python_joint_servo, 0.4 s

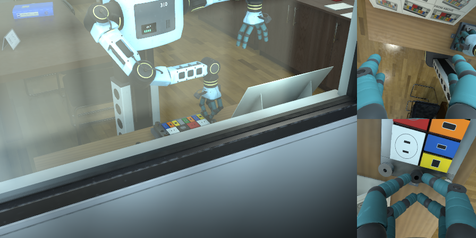R joints 44 -8 -87 77 -140 88 81, 325 133 58, 7 0 -100, -100 -6 -7, 15, tips 19 -15 130, 19 16 131, -19 7 127, -19 -5 127. L joints 118 98 -103 133 -83 103 -54, 322 360 337, 0 0 -100, 0 -100 0, 112, tips 19 66 131, 19 -66 131, -19 -66 131, -19 66 131. Torso joints 788. Base. Camera 1538 -896 966, -71 49 -51, 59 81 -3
right.servo_j([0.776, -0.146, -1.517, 1.336, -2.445, 1.534, 1.413])
right.gripper.move(0.015)
right.move_thumb(0.019, -0.015, 0.130)
right.move_index(0.019, 0.016, 0.131)
right.move_middle(-0.019, 0.007, 0.127)
right.move_ring(-0.019, -0.005, 0.127)
left.servo_j([2.051, 1.702, -1.793, 2.316, -1.442, 1.797, -0.936])
left.gripper.move(0.112)
left.move_thumb(0.019, 0.066, 0.131)
left.move_index(0.019, -0.066, 0.131)
left.move_middle(-0.019, -0.066, 0.131)
left.move_ring(-0.019, 0.066, 0.131)
torso.move(0.788)
base.move(0.000, 0.000, 0.000)

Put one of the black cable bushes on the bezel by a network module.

right.servo_j([0.737, -0.127, -1.459, 1.343, -2.489, 1.533, 1.782])
right.gripper.move(0.000)
right.move_thumb(0.019, -0.004, 0.127)
right.move_index(0.019, -0.001, 0.124)
right.move_middle(-0.019, 0.000, 0.124)
right.move_ring(-0.019, 0.000, 0.125)
left.servo_j([2.052, 1.702, -1.793, 2.315, -1.440, 1.798, -0.936])
